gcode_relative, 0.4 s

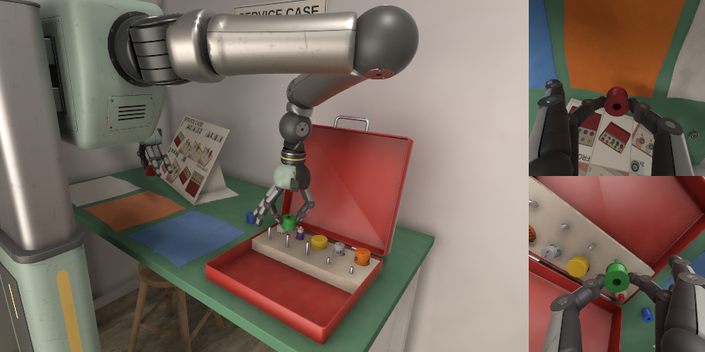R 339 -329 119, -2 1 -100, -66 75 2, 27, tips 0 -24 144, 23 79 145, 0 21 146, -23 86 142. L 329 260 137, 0 0 -100, 0 100 0, 27, tips 0 24 145, 23 -84 143, 0 -21 146, -23 -84 143. Base. Camera -306 -745 481, 75 58 -31, 62 -79 2

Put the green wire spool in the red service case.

T1 G91 G1 X1.2 Y-50.0 Z-9.3 A0.0 B0.0 C0.0 S12.6
T2 G91 G1 X0.0 Y0.0 Z0.0 A0.0 B0.0 C0.0 S12.8
